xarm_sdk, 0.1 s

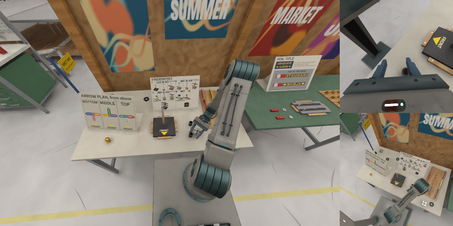R 357 -47 94, -48 54 -69, 75 66 0, 54. Base. Camera -2 146 833, 60 -3 -80, -6 -100 0
arm.set_servo_cartesian([356.7, -47.4, 94.3, -179.7, -46.1, 131.3])
arm.set_gripper_position(417)
base.move(0.0, 0.0, 0.0)

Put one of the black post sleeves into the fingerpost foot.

arm.set_servo_cartesian([390.2, -53.3, 98.3, -179.7, -46.1, 120.8])
